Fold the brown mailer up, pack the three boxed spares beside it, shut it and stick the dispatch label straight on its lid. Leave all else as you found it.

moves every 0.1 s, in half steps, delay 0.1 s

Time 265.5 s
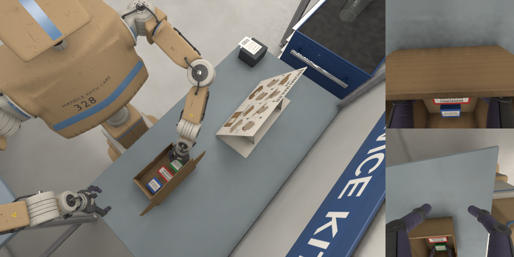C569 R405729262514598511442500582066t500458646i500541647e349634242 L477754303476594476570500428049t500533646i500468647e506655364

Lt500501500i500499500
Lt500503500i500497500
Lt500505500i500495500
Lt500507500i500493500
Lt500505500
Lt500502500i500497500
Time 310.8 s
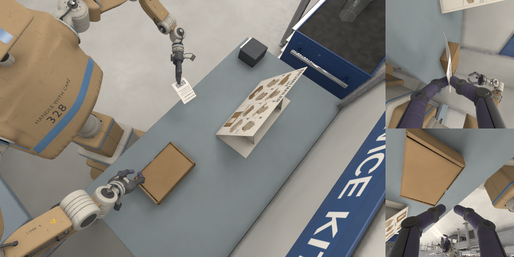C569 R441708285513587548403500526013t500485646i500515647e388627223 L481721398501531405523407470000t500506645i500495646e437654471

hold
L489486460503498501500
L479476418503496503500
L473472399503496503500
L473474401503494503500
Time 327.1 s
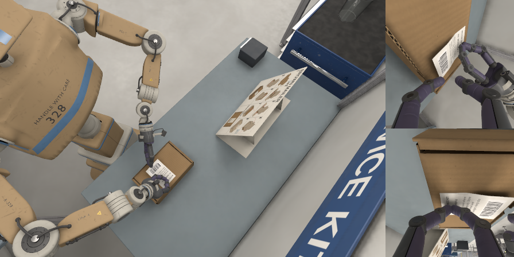C569 R468736282535586537427500569000t500497645i500508646e400647233 L450729300506551414544421457018t500518646i500483646e458669410

hold
hold
hold
R495494504 L484490514
R490478508 L474480530
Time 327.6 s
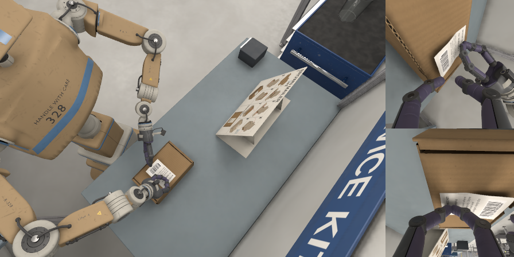C569 R468736282534586537427500569000t500496645i500508646e401647233 L448729301505551414544421456018t500518646i500483647e458669412

R472472528 L484472547
R451482544 L501470561
R460502537 L510468568498500501500
R482518516 L511472564
R496524506 L506482538
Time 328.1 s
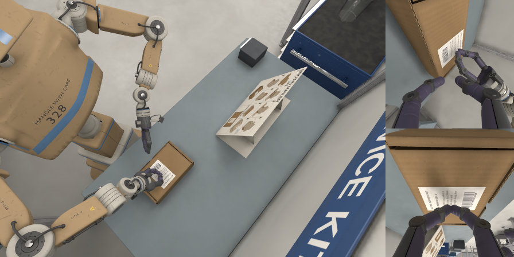C569 R460735288534587536428500569000t500496646i500507646e399647232 L448721316506550414544421457018t500518646i500483647e459664427

R498520501 L502492512
R497510499t500506498i500490496
Rt500507497i500486494
Rt500508497
Ri500485494
hold
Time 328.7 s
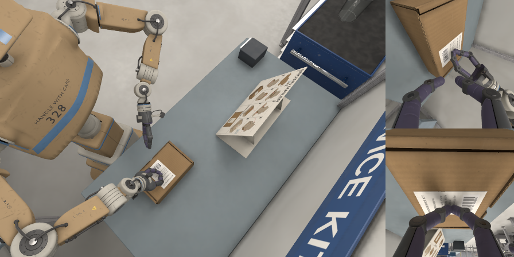C569 R461736289535586537427500569000t500497645i500508647e399648232 L449721318506550414544421457018t500518646i500483647e459663429

R496506499
R496492501e503488501
R491476505
R473472526
R453482541
R462502532
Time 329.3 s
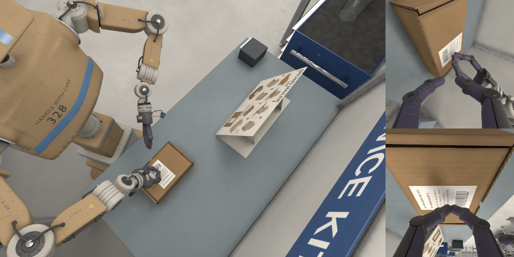C569 R455733293535587536428500569000t500496646i500507647e399645231 L449721318505550414544421457018t500518646i500483647e460663429

R482518516
R496524506
R498522501
Rt500503499i500494498
Rt500504498i500492496
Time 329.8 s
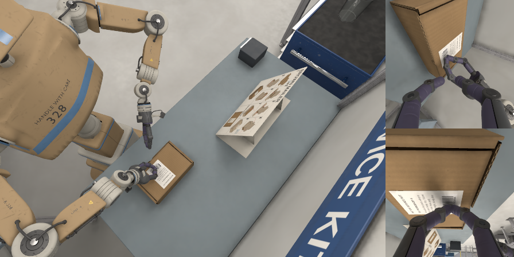C569 R454737295535586537427500569000t500496646i500507647e399649232 L449721318506550414544421457018t500518646i500483647e460663429

R496508499t500507496i500487494
Rt500508496i500485493
hold
R496504499
R496488499
R497466497
R501446483
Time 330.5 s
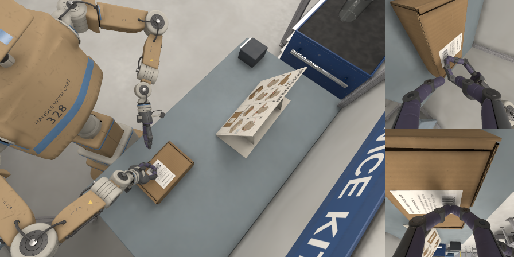C569 R454734295534587536427500569000t500496646i500507647e399647231 L449721318505550414544421457018t500518646i500483647e460663429

R501444470e486460484
R501464477e490472489
Re500490500
hold
hold
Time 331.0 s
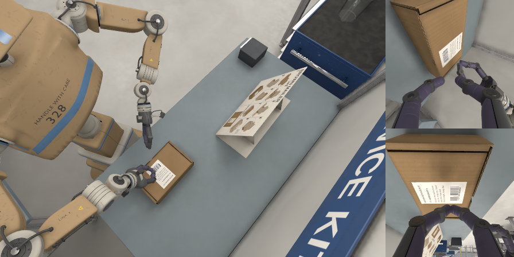C569 R454727290534587536427500569000t500496646i500507647e396641228 L449721318506550414544421457018t500518646i500483647e459663429

R496498501t500503499i500494498
Rt500502499i500495498
R494488487t500496501i500501500 L501492516t500512501i500488500
R485472463t500470507i500527506 L511482540t500524501i500476500
R478460446t500442503i500556503 L516474556t500534500i500465500e499466553
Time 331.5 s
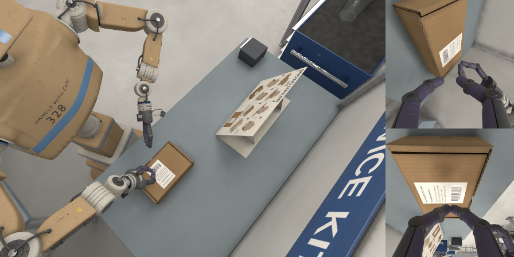C569 R453724287534587536428500569007t500488648i500511648e393639226 L450719322506550414544421457037t500528647i500475647e459661433

R478456440t500439498i500563498 L516470560t500527500i500471500
R478456440t500458494i500545494 L518470561t500516499i500482499
R478456442t500480495 L520470561
R478458440t500493498e452472476 L519470563
R478458440t500499499i500502499 L518470561
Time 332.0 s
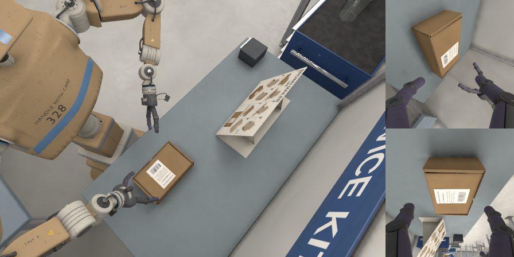C569 R448713270535586536428500569126t500425646i500573647e379633217 L456712338506550414544421457092t500555646i500446647e455652450

R483466455 L514478548
R490482478 L506488523
hold
L500498500
R498498501
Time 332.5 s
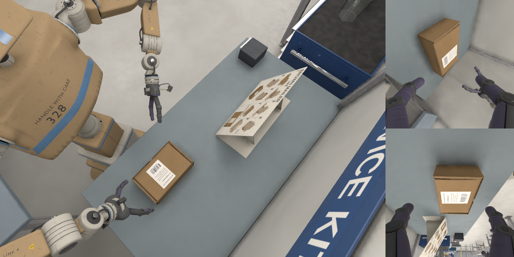C569 R446709264534587536427500569126t500426646i500573647e374631215 L458709344506550414544421457092t500555646i500446646e452650456

hold
hold
hold
R497496499
hold
hold
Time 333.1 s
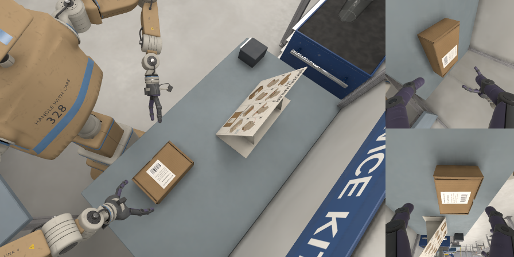C569 R445709264534587536427500569126t500426646i500573647e374631215 L458709344506550414544421457092t500555646i500446646e452649456

hold
hold
hold
hold
hold
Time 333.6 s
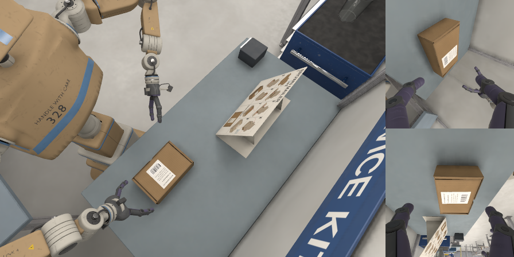C569 R445709264534587536427500569126t500426646i500573647e374631215 L458709344505550414544421457092t500555646i500446646e452649456

hold
hold
hold
hold
hold
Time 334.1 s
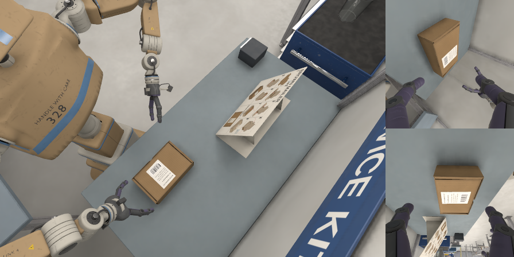C569 R445709264534587536427500569126t500426646i500573647e374631215 L458709344505550414544421457092t500555646i500446646e452649456

done
